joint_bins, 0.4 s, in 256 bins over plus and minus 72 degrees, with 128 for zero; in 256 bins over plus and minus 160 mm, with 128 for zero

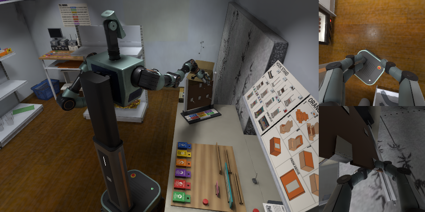R joints 60 -10 34 -42 -70 -13, 786 -253 1090, 48 -50 -72, 84 51 20, 16, tips 0 -7 144, 12 14 145, -12 38 147. L joints -55 10 133 0 -98 -142, 52 293 870, -34 14 -93, 82 52 -22, 39, tips 0 29 146, 12 -28 146, -12 -28 147. Torso joints 843. Base. Camera -674 -911 1878, 65 53 -55, 62 -79 -3

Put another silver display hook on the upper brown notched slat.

128 128 128 128 128 128 39 128 120 130 128 139 132 128 130 128 128 128 128 128 128 128 80 128 128 128 128 128 128 128 128 128 128 128 128 128
